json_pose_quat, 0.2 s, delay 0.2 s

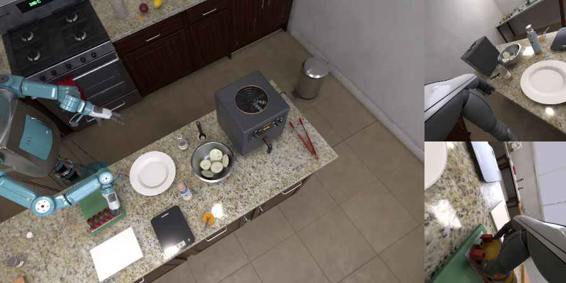R 483 -398 53, -44 -20 -88, 42 -91 0, 34, tips 15 13 125, 15 80 125, 6 43 71. L 561 -15 299, 0 0 -100, -100 0 0, 96, tips 15 12 123, 21 -106 124, 4 -106 125. Base. Camera 1086 -737 1418, -2 43 -90, 99 -12 -8
{"right": {"position": [0.483, -0.398, 0.053], "rotation": [0.053, 0.945, 0.211, -0.244], "gripper": 0.034, "thumb": [0.015, 0.013, 0.125], "index": [0.015, 0.080, 0.125], "middle": [0.006, 0.043, 0.071]}, "left": {"position": [0.561, -0.015, 0.299], "rotation": [0.000, -0.707, 0.707, 0.000], "gripper": 0.096, "thumb": [0.015, 0.012, 0.123], "index": [0.021, -0.106, 0.124], "middle": [0.004, -0.106, 0.125]}, "base": [0.000, 0.000, 0.000]}

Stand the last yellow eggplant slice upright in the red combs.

{"right": {"gripper": 0.040, "thumb": [0.015, 0.009, 0.125], "index": [0.015, 0.084, 0.125]}, "left": {"position": [0.562, -0.015, 0.299]}}
